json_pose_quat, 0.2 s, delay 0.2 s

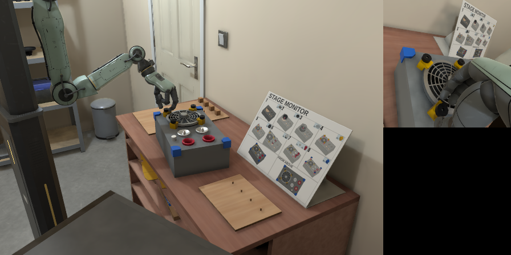R 449 -183 171, 0 0 -100, 39 -92 0, 34, tips 19 30 148, 31 82 150, 9 82 150, -14 48 80. Base. Camera -373 -1303 747, 59 68 -45, 75 -66 -2
{"arm": {"position": [0.449, -0.183, 0.171], "rotation": [0.000, -0.980, -0.197, 0.000], "gripper": 0.034, "thumb": [0.019, 0.030, 0.148], "index": [0.031, 0.082, 0.150], "middle": [0.009, 0.082, 0.150], "ring": [-0.014, 0.048, 0.080]}, "base": [0.000, 0.000, 0.000]}

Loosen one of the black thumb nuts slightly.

{"arm": {"position": [0.449, -0.182, 0.164], "rotation": [0.000, -0.980, -0.197, -0.001], "thumb": [0.019, 0.029, 0.149]}}
